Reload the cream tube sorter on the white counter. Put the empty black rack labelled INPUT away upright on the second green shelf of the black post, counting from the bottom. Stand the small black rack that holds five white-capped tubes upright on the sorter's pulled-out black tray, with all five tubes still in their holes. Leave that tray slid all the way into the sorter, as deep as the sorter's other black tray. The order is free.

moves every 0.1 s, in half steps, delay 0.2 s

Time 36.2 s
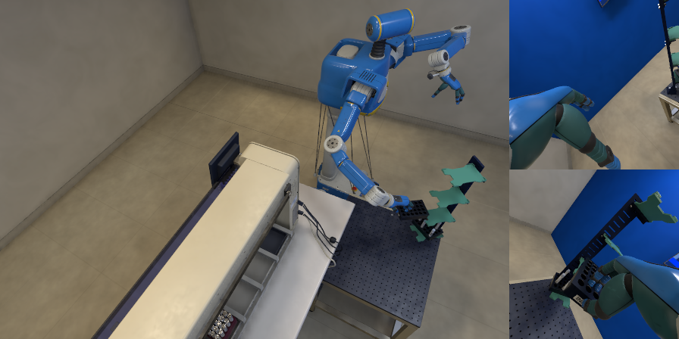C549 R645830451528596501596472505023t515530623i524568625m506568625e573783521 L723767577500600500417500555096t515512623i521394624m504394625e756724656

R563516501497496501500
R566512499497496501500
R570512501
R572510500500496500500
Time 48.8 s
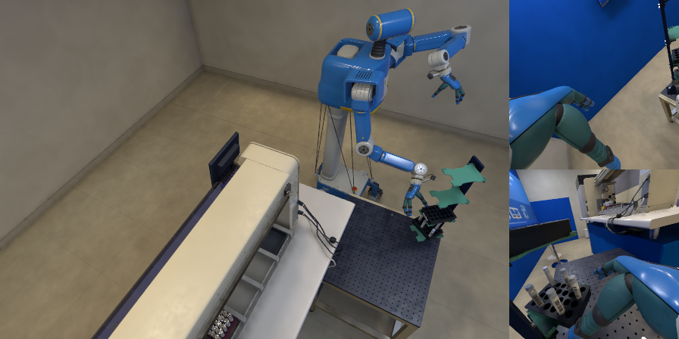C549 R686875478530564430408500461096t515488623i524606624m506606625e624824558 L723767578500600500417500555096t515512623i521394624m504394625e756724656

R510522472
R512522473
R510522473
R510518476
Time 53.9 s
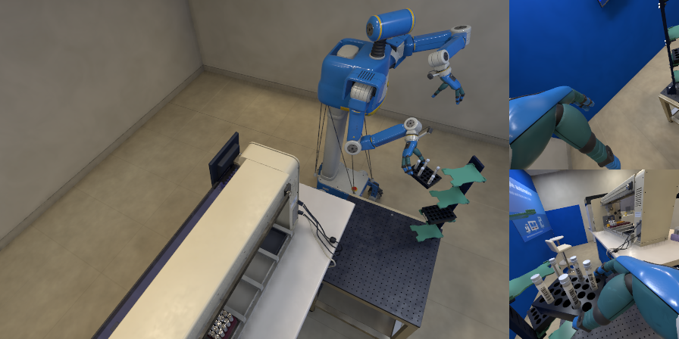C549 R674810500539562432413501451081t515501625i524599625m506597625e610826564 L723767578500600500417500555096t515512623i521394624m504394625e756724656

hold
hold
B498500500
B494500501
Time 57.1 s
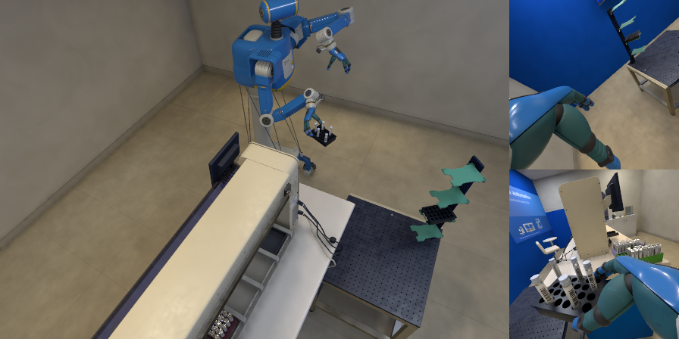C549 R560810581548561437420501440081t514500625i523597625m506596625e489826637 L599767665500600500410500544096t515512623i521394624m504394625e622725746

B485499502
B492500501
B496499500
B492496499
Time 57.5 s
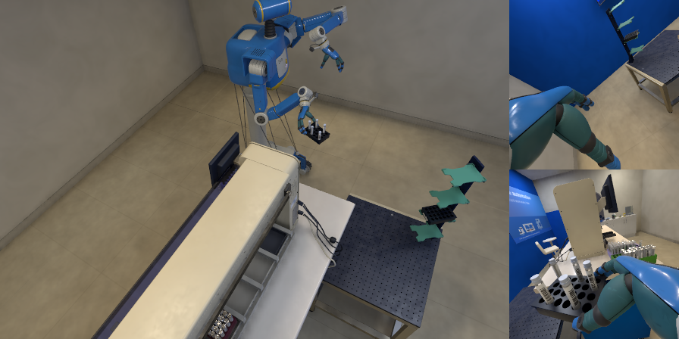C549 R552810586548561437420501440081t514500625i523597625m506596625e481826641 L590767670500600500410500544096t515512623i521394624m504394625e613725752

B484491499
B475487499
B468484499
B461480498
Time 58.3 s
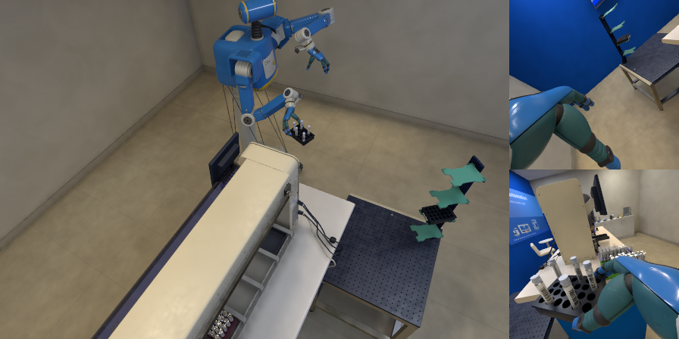C549 R527810585548561437420501440081t514500625i523597625m506596625e458826641 L566767669500600500410500544096t515512623i521394624m504394625e591724750

B437468497
B435468497
B434467497
B434467497
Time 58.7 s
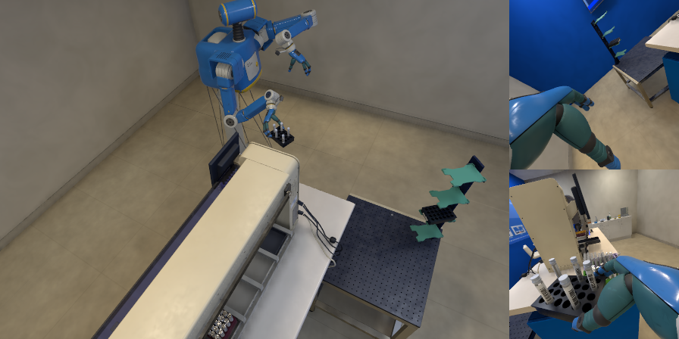C549 R497810585547561437419501441081t514500625i523597625m506596625e430826641 L537767668500600500411500545096t515512623i521394624m504394625e564724750

B436468497
B440470497
B445472498
B450475498
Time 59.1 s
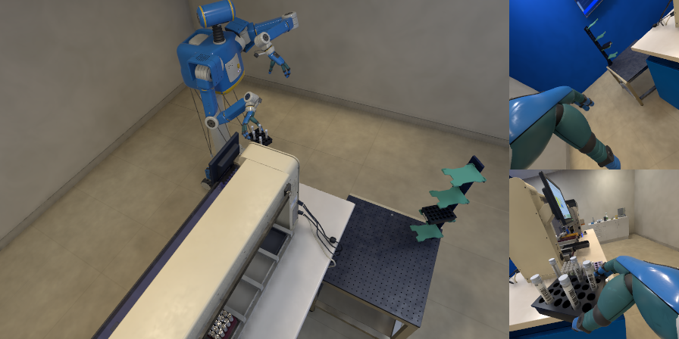C549 R466810584547561436419501441081t514500625i523597625m506596625e399826641 L506767667500600500411500546096t515512623i521394624m504394625e534724749

B455477498
B462481498
Rt501530499i500482502m500487500 B470485498
B478489499
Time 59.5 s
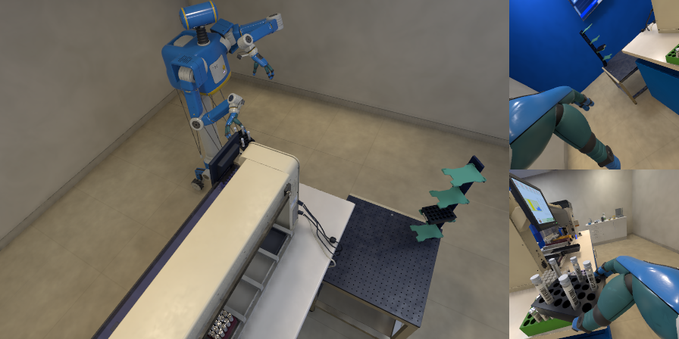C549 R445810583547561436419501442081t514500625i523597625m506596625e375826641 L486767666500600500411500546096t515512623i521394624m504394625e511725748

B486493500
hold
B500496499
B501490499
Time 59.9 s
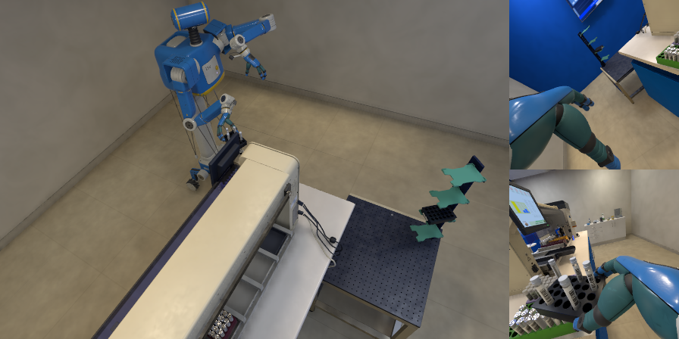C549 R433810584547561436419501442081t513501624i524598625m507596625e364826642 L474767666500600500411500546096t515512623i521394624m504394625e499725748

B501482500
Rt503529499 B501475500
B502467500
B502461500
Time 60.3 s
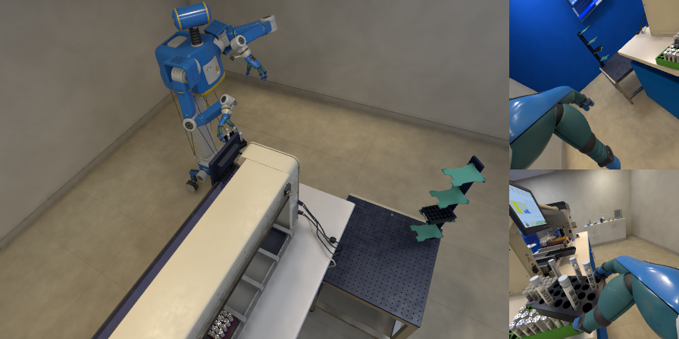C549 R433810581546561435418500442081t513501624i524598625m507596625e362826638 L474767664499600500411500547096t515512623i521394624m504394625e498725744

B502455499
B502449499
B502444499
B503440499
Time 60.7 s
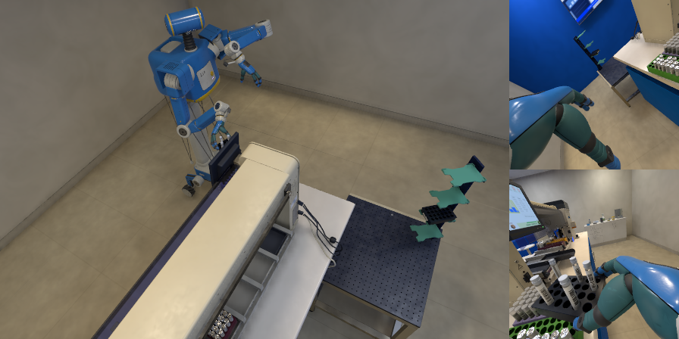C549 R424810564546561436418501442081t514501625i524598625m507597625e355826624 L465767647500600500412500547096t515512623i521394624m504394625e491724729

B503436499
Rt504529499 B503431499
B503428499
B503426499
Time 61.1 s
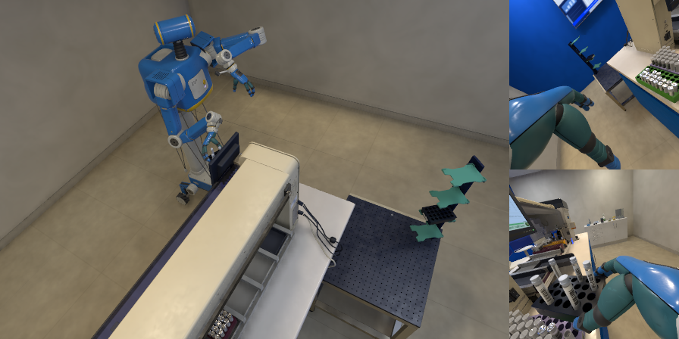C549 R414810544546561435418501443081t514501625i524598625m507597625e344826602 L456767627500600500412500547096t515512623i521394624m504394625e481724707

B503424499
B503423499
B503424499
B503425499
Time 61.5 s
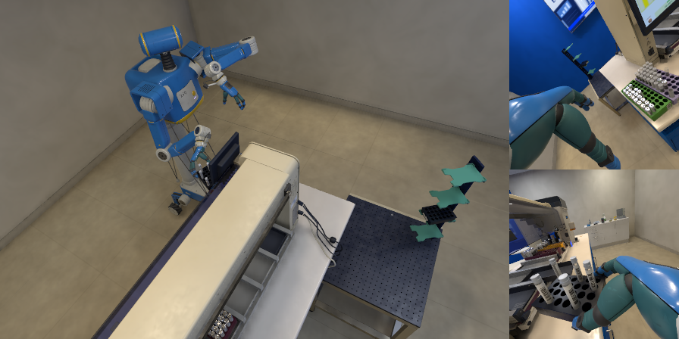C549 R399810513546561435418501443081t515501625i524598625m507596625e331826575 L441767595500600500412500547096t515512623i521394624m504394625e468724679

B503426499
B503428499
B503429499
B503433499
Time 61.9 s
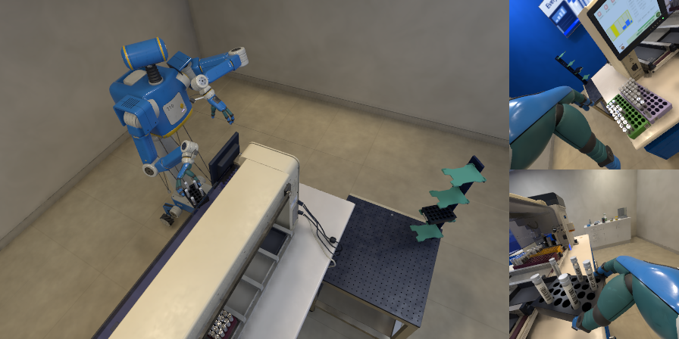C549 R385810484546561435418501443081t515501625i524598625m507596625e317826547 L427767567500600500412500547096t515512623i521394624m504394625e454724651

B503439499
B502443499
B502448499
Rt501529499i498481501 B502452499
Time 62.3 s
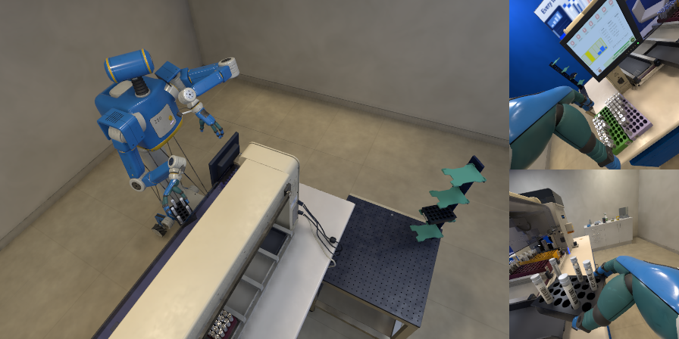C549 R372811459545561435418501443081t515501625i524598625m507596625e305826521 L415767541500600501412500548096t515512623i521394624m504394625e442724626

B502459499
B501466499
B501473500
B501479500
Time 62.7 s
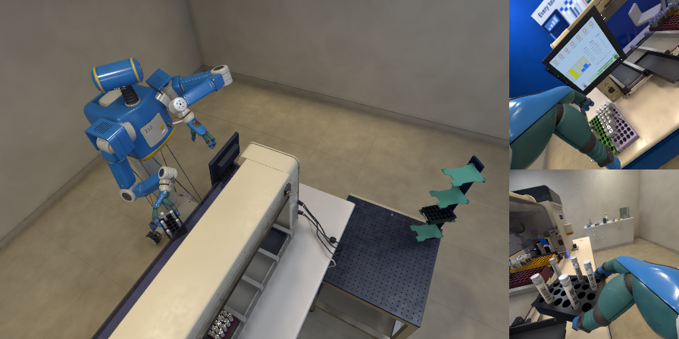C549 R364810442545561435418501443081t515501625i523598625m506596625e296826503 L406767524500600500412500548096t515512623i521394624m504394625e433724608

B501487500
B500494500
hold
hold
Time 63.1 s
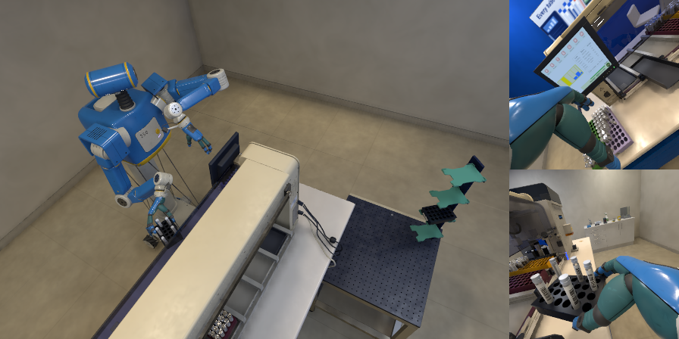C549 R360810435545561435418501443081t515501625i523598625m506596625e292826495 L403767517500600501412500548096t515512623i521394624m504394625e429725600

hold
hold
hold
R512506504500490500500
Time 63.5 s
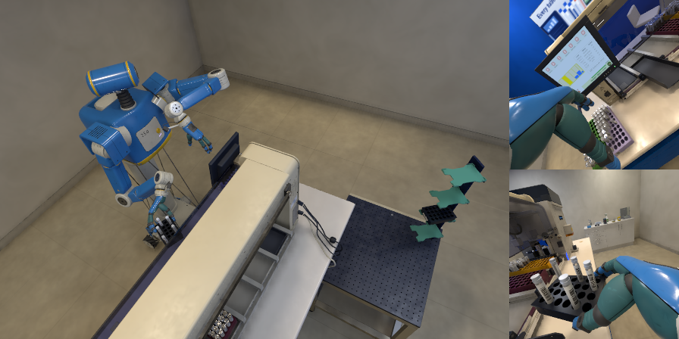C549 R361810437545561435418501443081t515501625i523598625m506596625e292826495 L403767519500600500412500548096t515512623i521394624m504394625e429725599

R527516512499480502500
R546526520499468502500
R555530524496464503500
R559532525496460503500
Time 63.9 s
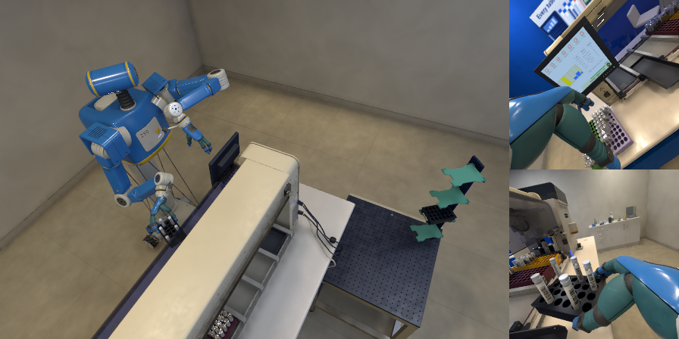C549 R364812437550562439422500437081t515501625i523598625m506596625e291826495 L403767518500600500412500548096t515512623i521394624m504394625e429724599

R558532524498462504500
R551534515499466502500
R541536508500476500500
R532540499500486500500t500529499i500481501
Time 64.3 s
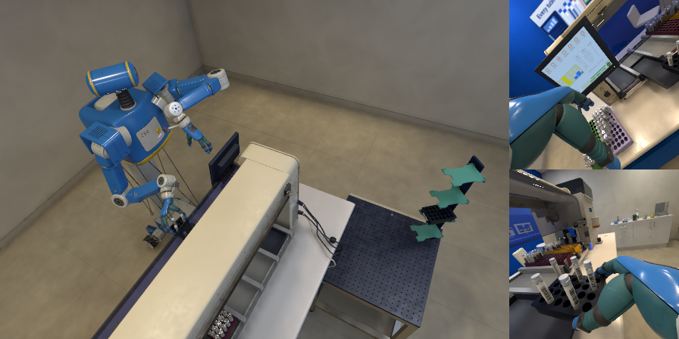C549 R376819442562562452440498420081t515501625i523598625m506596625e287826494 L403767518500600500412500548096t515512623i521394624m504394625e429724599

R527542496
R524544492
R520540492e508498493
R512530495
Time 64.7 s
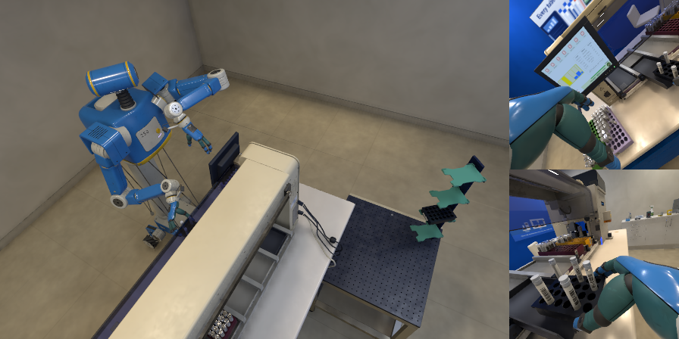C549 R383827441565562457447497415081t513501624i524598625m507597625e286825493 L403767518500600500412500548096t515512623i521394624m504394625e429724599

R504520497t503528499m500486499
R500514500
R499510502
hold
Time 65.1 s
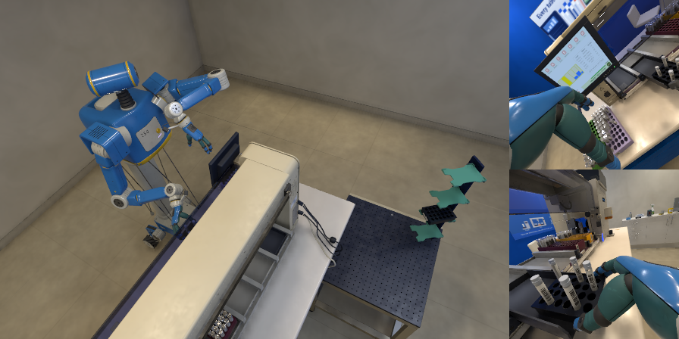C549 R385834440565562457447497415081t513501624i524598625m507596625e287825492 L403767518500600500412500548096t515512623i521394624m504394625e429724599

hold
R497500501
hold
Rt503529499i498482502
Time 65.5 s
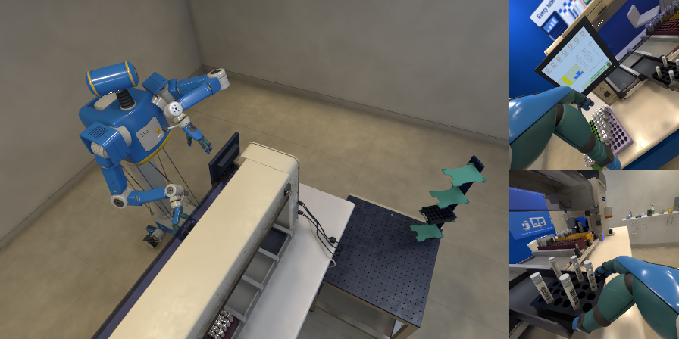C549 R385835440566562457447498415081t514501624i524598625m507596625e287825492 L403767518500600500412500548096t515512623i521394624m504394625e429724599

R499498502t501515501i499491501m500493500
Rt499500500i501500500m500500501
Rt499498500i500502500m500502500
Rt499496500i500503500m500504500
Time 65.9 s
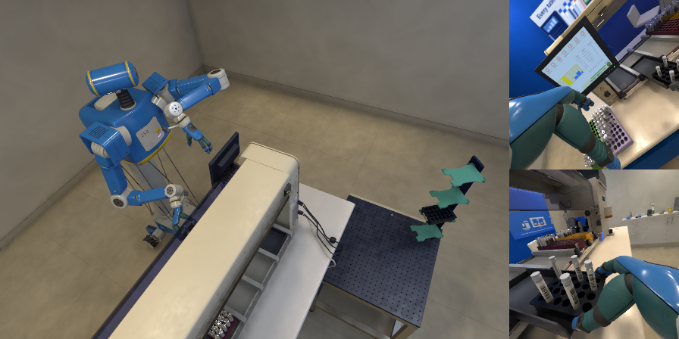C549 R385835440566562457447498415082t515500624i524598625m507596625e286825492 L403767518500600500412500548096t515512623i521394624m504394625e429724599

Rt500490499i500507499m500509500
Rt500488498i500506499
Rt501492498
Rt500498499i499500500
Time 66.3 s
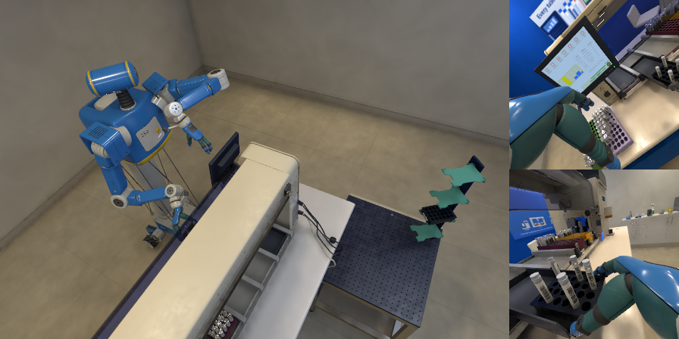C549 R385835440566562457447498415093t514494624i524603625m507602626e286825492 L403767518500600500412500548096t515512623i521394624m504394625e429724599

Rt500501500i500499500
hold
hold
hold
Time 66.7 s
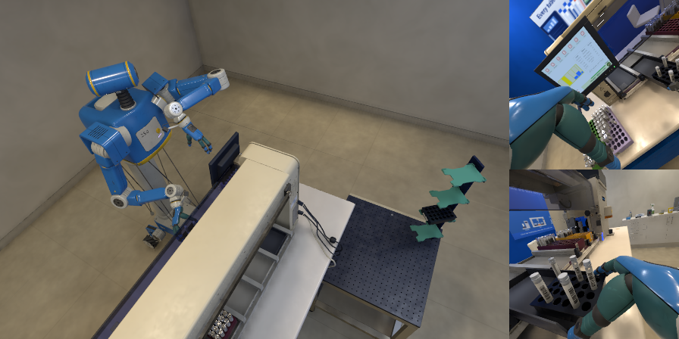C549 R385835440566562457447498415096t515488623i524606624m507606626e286825492 L403767518500600500412500548096t515512623i521394624m504394625e429724599

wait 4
R490488506
R482480513
R467478523
R459484530
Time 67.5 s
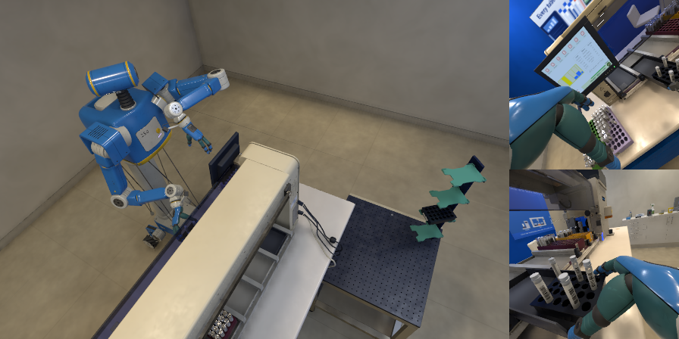C549 R385835440566562457447498415096t515488623i524606624m507606626e286825492 L403767518500600500412500548096t515512623i521394624m504394625e429724599

R455490537500496500500
R461498540501492503500
R472504540503486504500
R489508537503480506500
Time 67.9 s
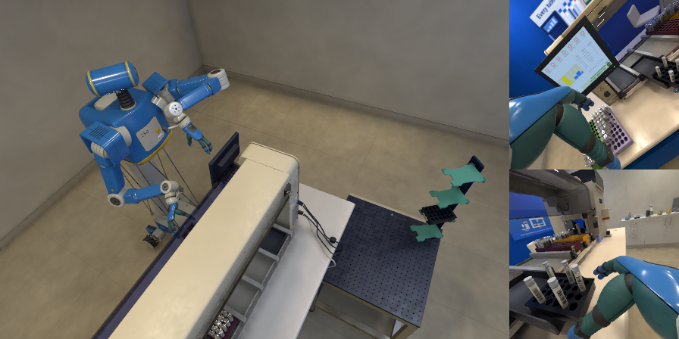C549 R379832444566562457447498415096t515488623i524606624m507606626e280825495 L403767518500600500412500548096t515512623i521394624m504394625e429724599

R498510538505476507500
R501512537507476508500
R501512537507476508500
R502512535505478507500
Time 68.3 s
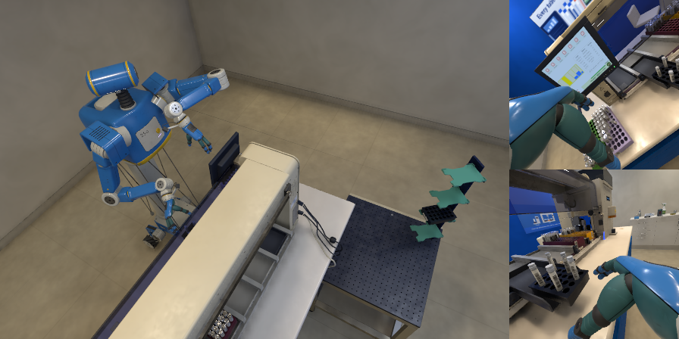C549 R375834453568566467458498409096t515488623i524606624m507607626e272824496 L403767518500600500412500548096t515512623i521394624m504394625e429724599

R509508521503482506500
R520506504503488504500
R530504491
R533504484
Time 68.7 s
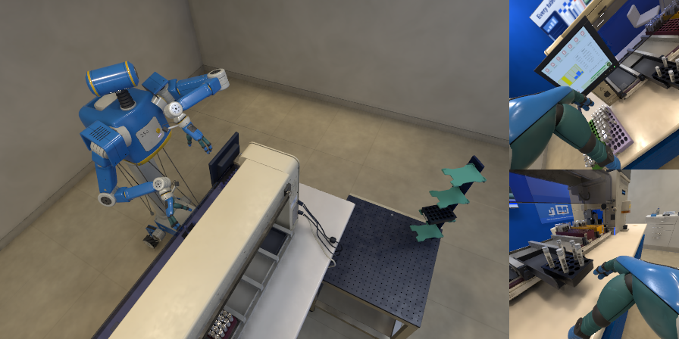C549 R376837459568570479471499404096t515488623i524606624m507607626e269822495 L403767518500600500412500548096t515512623i521394624m504394625e429724599

R532502483
R529498484
R525496486
R525496486
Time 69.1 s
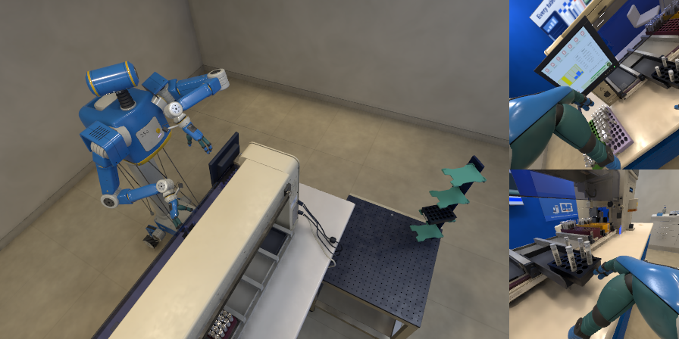C549 R382838457568571481474500404096t515488623i524606624m507607626e274823492 L403767518500600500412500548096t515512623i521394624m504394625e429724599

R525496486
R525496486
R525496486
R526498484
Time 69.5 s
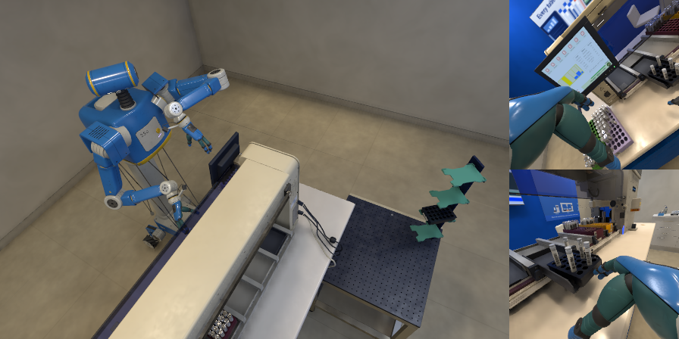C549 R387838454568571481474500404096t515488623i524606624m507607626e279824490 L403767518500600500412500548096t515512623i521394624m504394625e429724599

R533496481
R542498477m500500499e544498476
R554496470
R563498466i500499501
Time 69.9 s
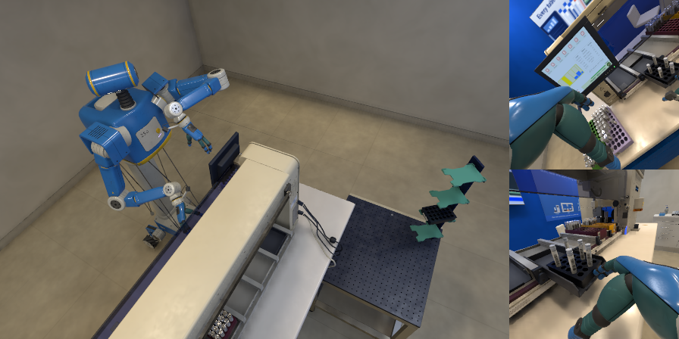C549 R392838450568571481473500404096t515488623i524606624m507606626e285824488 L403767518500600500412500548096t515512623i521394624m504394625e429724599

R567496463i500500501
R567496463
R567496463m500500501
R567496463
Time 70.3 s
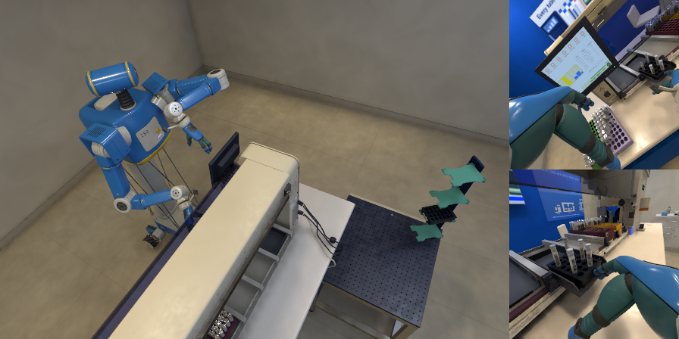C549 R403838444568571481473500404096t515488623i524606624m506606625e296823483 L403767518500600500412500548096t515512623i521394624m504394625e429724599

R564496464m501500501e566488499
R559498466e564490507
R548498473
R533496481
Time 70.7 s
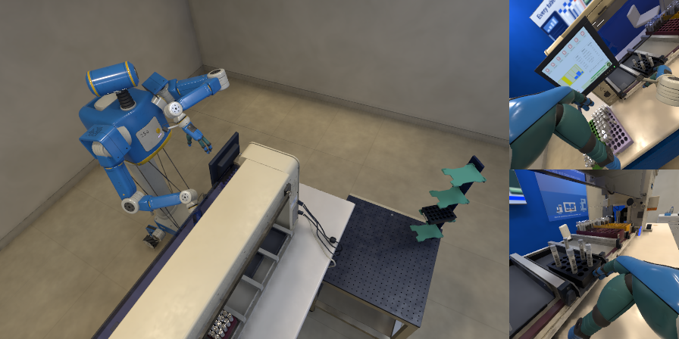C549 R415838438568571481473500404096t515488623i524604625m506606625e309820480 L403767518500600500412500548096t515512623i521394624m504394625e429724599

R520496488
R513496493e519498508
R509496496e515498510
R509496496
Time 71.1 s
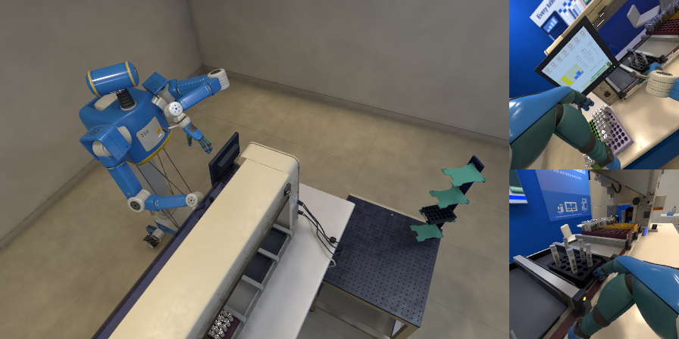C549 R424838432568571481473500404096t515488623i524604625m506606626e316819480 L403767518500600500412500548096t515512623i521394624m504394625e429724599

hold
R505498498m503500499
hold
Ri500502499
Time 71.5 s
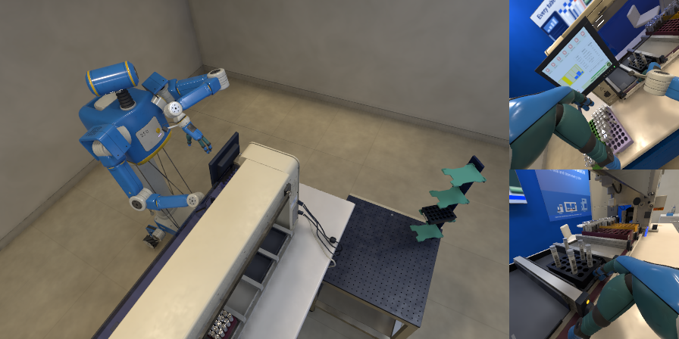C549 R425837431568571481473500404096t515488623i524604625m504605626e318818482 L403767518500600500412500548096t515512623i521394624m504394625e429724599

R504498500m504501500
R497496505
R478494516m504502501
R456490529m504502501
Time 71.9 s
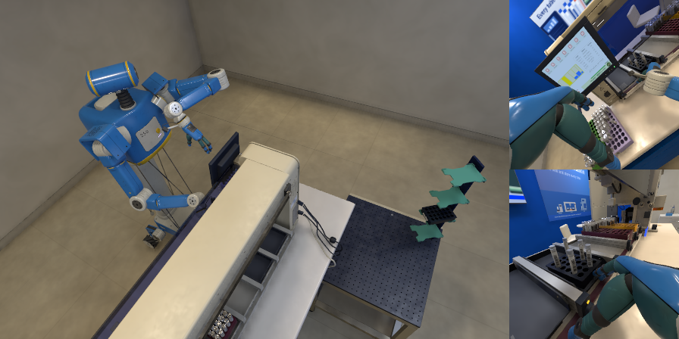C549 R425838431568571480472500404096t515488623i524603625m505605625e319818482 L403767518500600500412500548096t515512623i521394624m504394625e429724599

R433486537m499500500
R423476543m498499500
R414470547
R409466552m499500500
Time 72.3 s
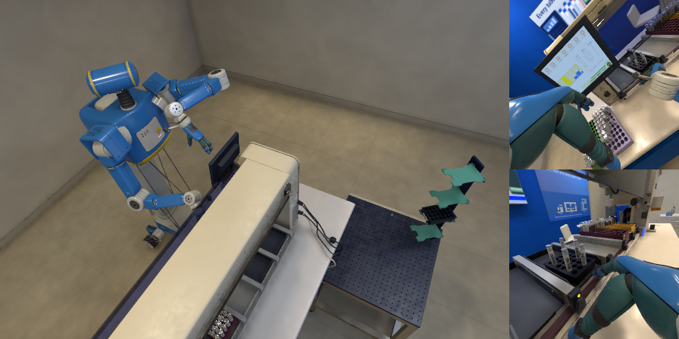C549 R419837435568571481473500404096t515488623i524602626m509607625e312821484 L404767518500600500412500548096t515512623i521394624m504394625e429724599

R410468550
R422470545
R437478537
R456484527
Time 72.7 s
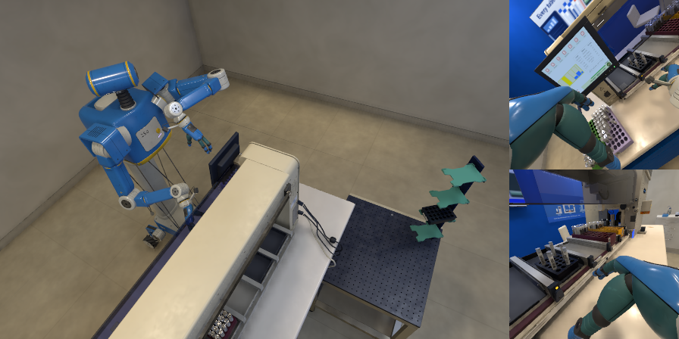C549 R402831444568570481474500404096t515488623i524602626m507606625e297825489 L403767518500600500412500548096t515512623i521394624m504394625e429724599

R476490515
hold
hold
hold
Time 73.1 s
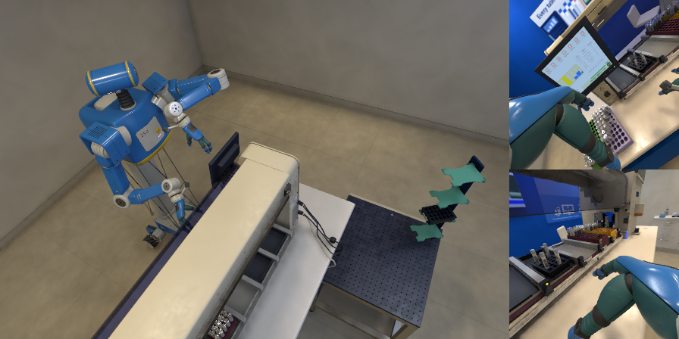C549 R393828450568571481474500404096t515488623i524602626m507606625e289825493 L403767518500600500412500548096t515512623i521394624m504394625e429724599

hold
hold
hold
hold
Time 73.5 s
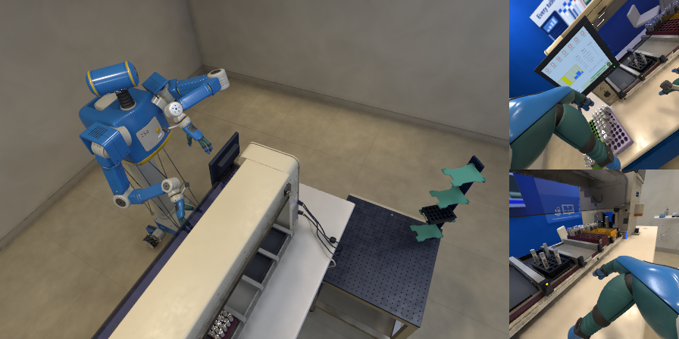C549 R393828450568571481474500404096t515488623i524602626m507606625e290825493 L403767518500600500412500548096t515512623i521394624m504394625e429724599

hold
hold
hold
hold
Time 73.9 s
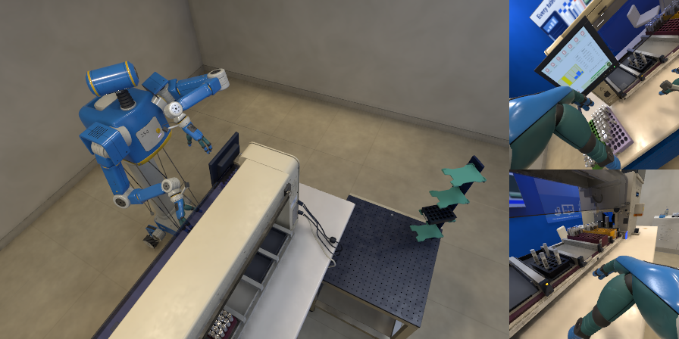C549 R393828450568571481474500404096t515488623i524602626m507606625e290825493 L403767518500600500412500548096t515512623i521394624m504394625e429724599

hold
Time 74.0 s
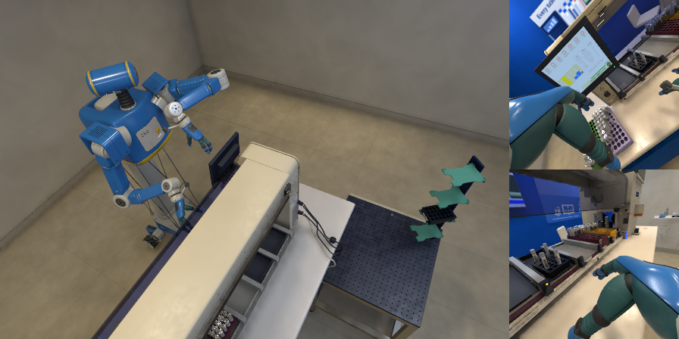C549 R393828450568571481474500404096t515488623i524602626m507606625e290825493 L403767518500600500412500548096t515512623i521394624m504394625e429724599

hold
hold
hold
hold
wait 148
done
